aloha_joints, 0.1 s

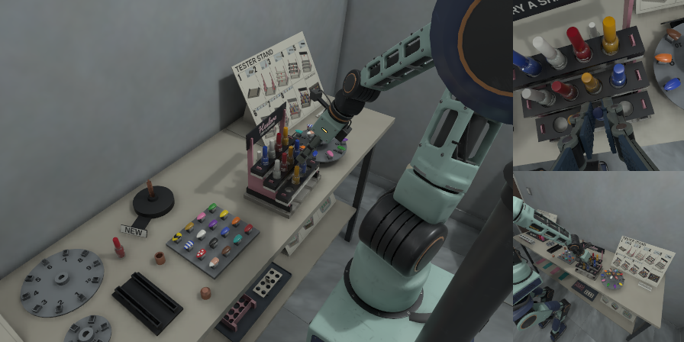R joints -74 -26 -118 128 -6 23 -48, 376 -276 143, 44 3 -90, 7 -100 -1, 13. Torso joints 313. Base. Camera -22 472 796, 46 -60 -65, -79 -61 0
[-1.293, -0.459, -2.051, 2.234, -0.105, 0.402, -0.838, 0.09, 0.313, 0.000, 0.000, 0.000]

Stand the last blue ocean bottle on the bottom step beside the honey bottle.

[-1.324, -0.468, -2.083, 2.242, -0.123, 0.375, -0.826, 0.06, 0.313, 0.000, 0.000, 0.000]
